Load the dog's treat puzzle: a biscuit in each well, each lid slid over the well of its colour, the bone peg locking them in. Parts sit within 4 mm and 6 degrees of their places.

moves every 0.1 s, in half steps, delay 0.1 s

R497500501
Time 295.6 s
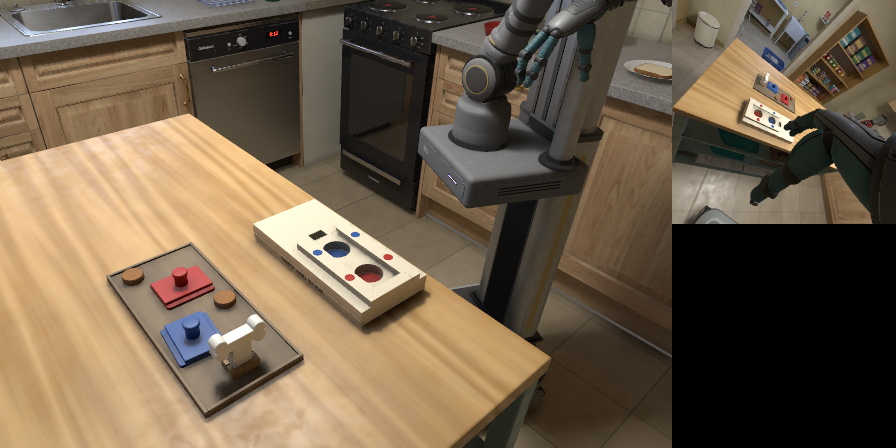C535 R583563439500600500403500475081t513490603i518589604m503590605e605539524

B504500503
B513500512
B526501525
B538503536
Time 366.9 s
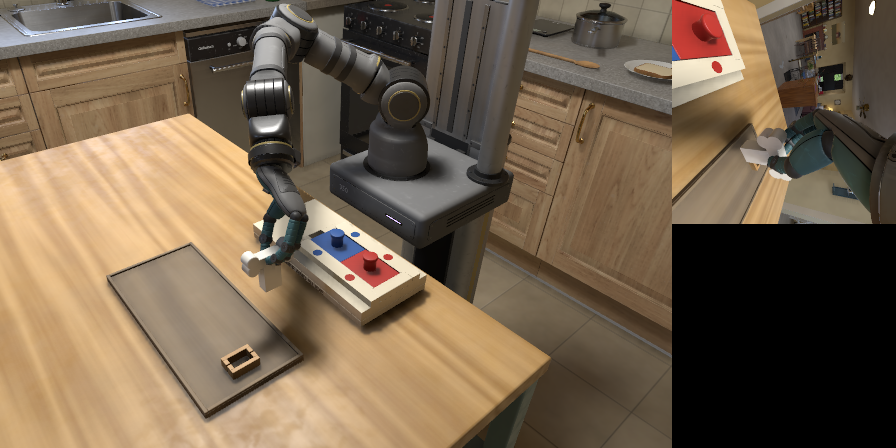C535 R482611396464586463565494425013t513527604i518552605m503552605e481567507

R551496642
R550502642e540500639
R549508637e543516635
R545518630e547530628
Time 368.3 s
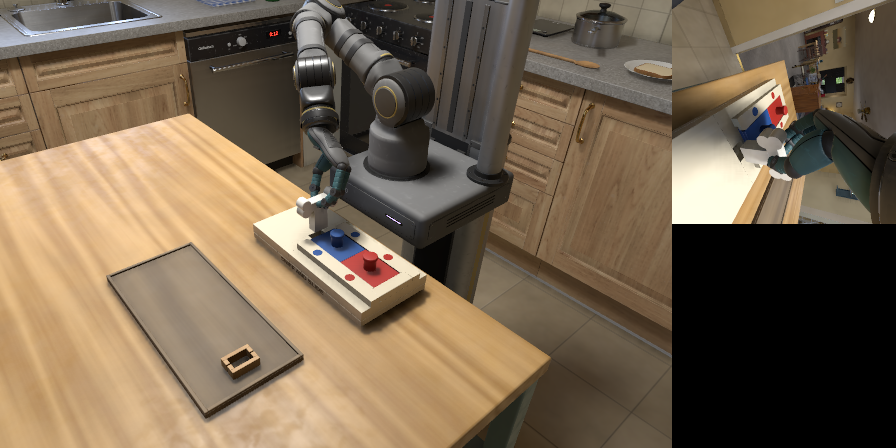C535 R497616437465586463566495425013t513527604i518552605m503552605e495569550

R498500499
hold
hold
R499500497
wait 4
R498502499
R499504497501498503500
R501508496503496505500
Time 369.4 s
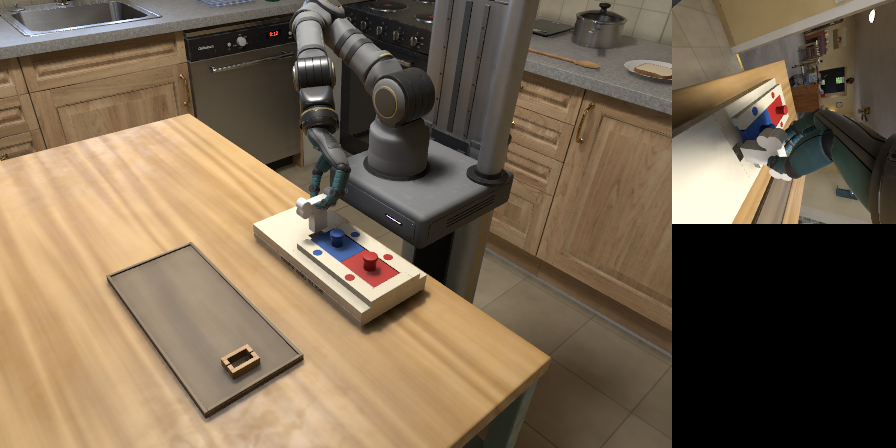C535 R497616437465586463566495425013t513527604i518552605m503552605e495569550

R501510496503496505500
R501512496503496505500
R499512497
R499512497
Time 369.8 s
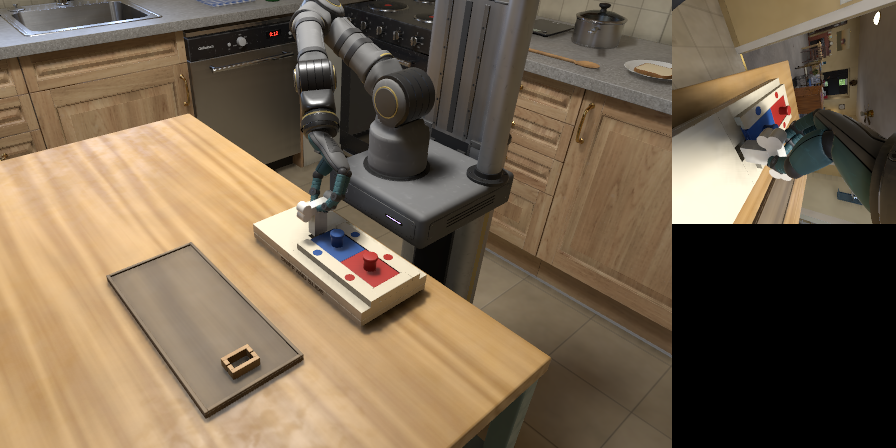C535 R497618436464586464568497426013t513527604i518552605m503552605e494568549

R500514500
R500514500
R500514500
R498512499
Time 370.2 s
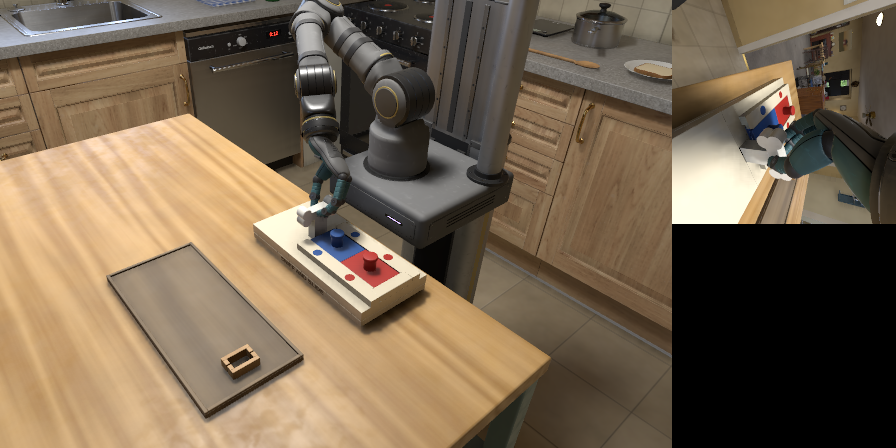C535 R497620436463586464568498427013t513527604i518552605m503552605e494568548

R498512499
R498512499
R500512500
R500512500t500507498i499496499m500497499
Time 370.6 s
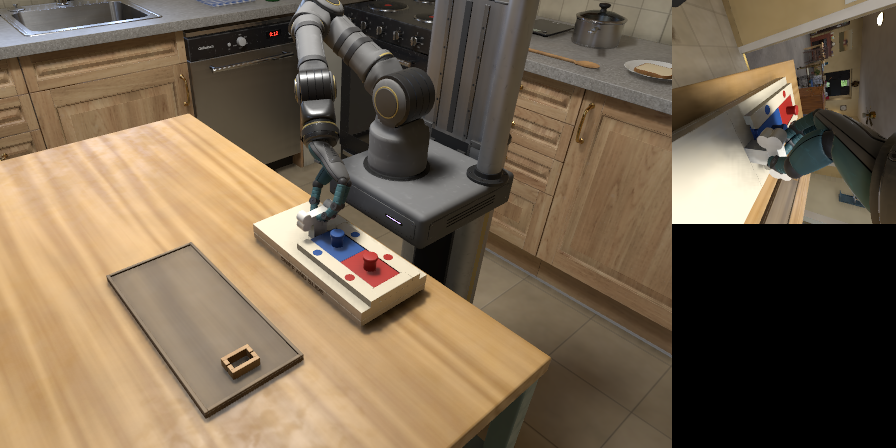C535 R497622436463586464568498427013t513527604i518552605m503552605e494567548

R500510500t500501500i500499500m500499500
R498508499t500499500i500501500m500501500
Rt500499500i500502500m500502500
Rt500498500i500502500m500503500
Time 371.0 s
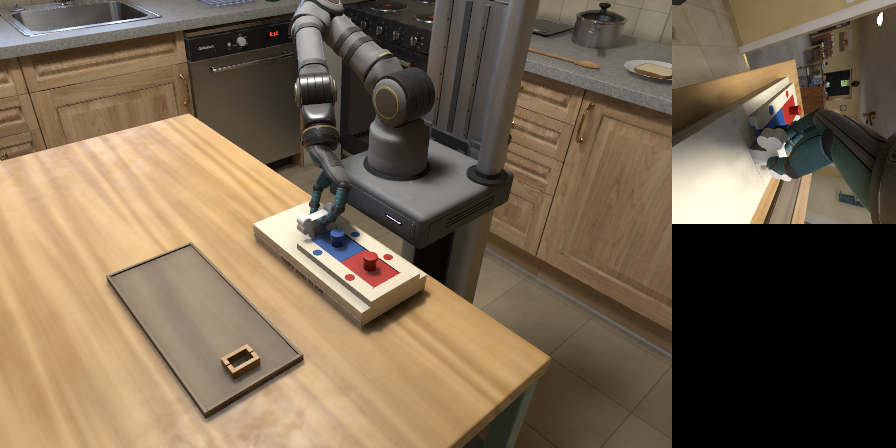C535 R497624436463586464568498427015t513525605i518553605m503552606e494567547

Rt500498500i500503500m500503500
Rt500493500i500508500m500508500
Ri500506500
hold
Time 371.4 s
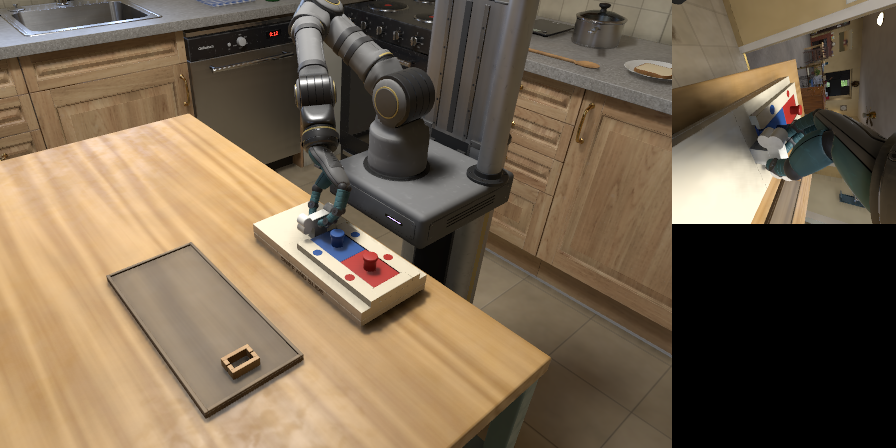C535 R497624436463586464568498427022t513522605i518557605m503557606e494567547

hold
R500478500t500498500i500502500m500502500
R501454503
R507424513t500493500i500507500m500506499
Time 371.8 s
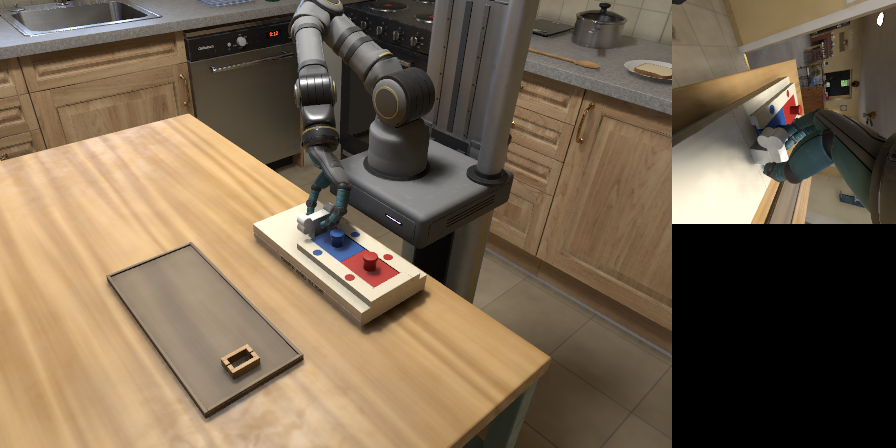C535 R497624436463586464568498427032t513517605i518561605m503562606e494567547

R514406523t500489500i500511500m500510499e514520534
R521400538i500509500e520526542
R525404548
R522420545e530514539
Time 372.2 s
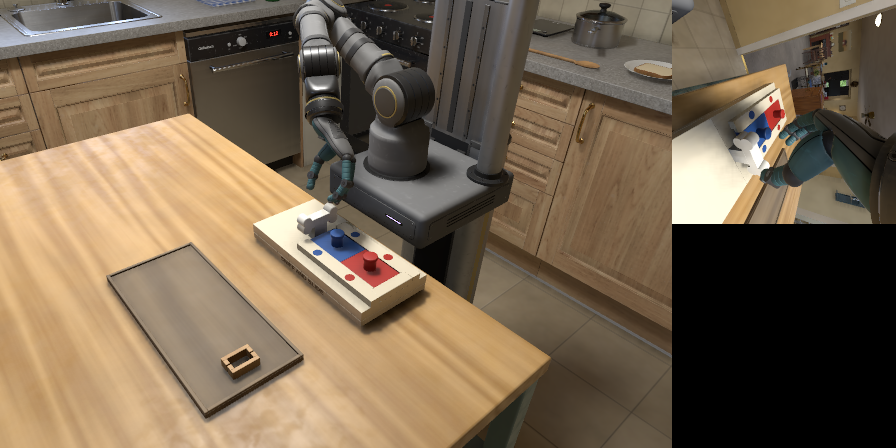C535 R499610439463586464568498427050t513508605i518571605m503571605e496569552

R518438535e531500529
R510462520e522494517
R505480510e514494509
hold
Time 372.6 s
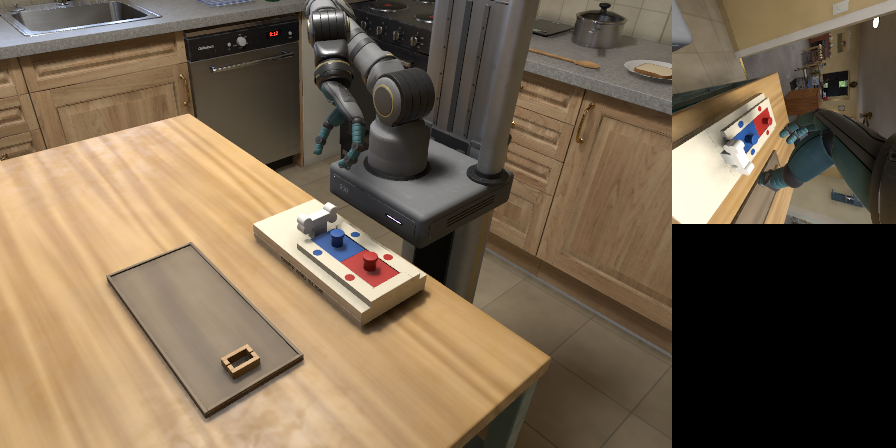C535 R502599446463585464568498427054t513506605i518572605m503573605e501571557

hold
hold
hold
hold
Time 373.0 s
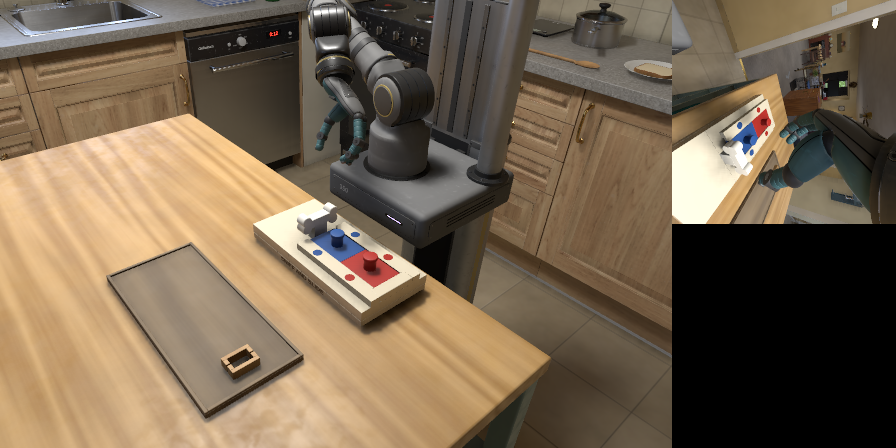C535 R503598446463586464568498427054t513506605i518572605m503573605e502570558

hold
hold
hold
hold
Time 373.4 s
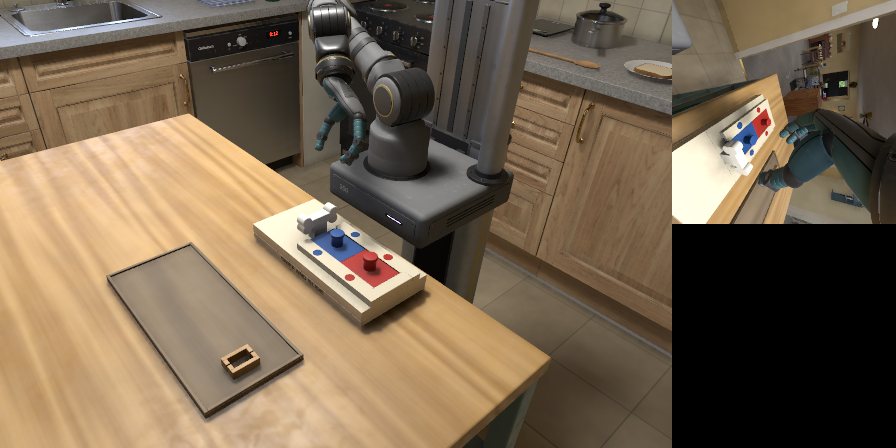C535 R503598446463586464568498427054t513506605i518572605m503573605e502570557

hold
hold
hold
hold
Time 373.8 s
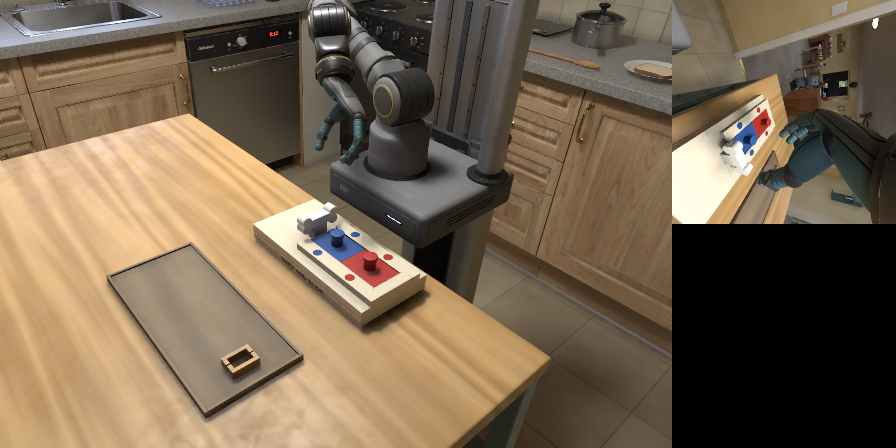C535 R503598446463586464568498427054t513506605i518572605m503573605e502570557

done
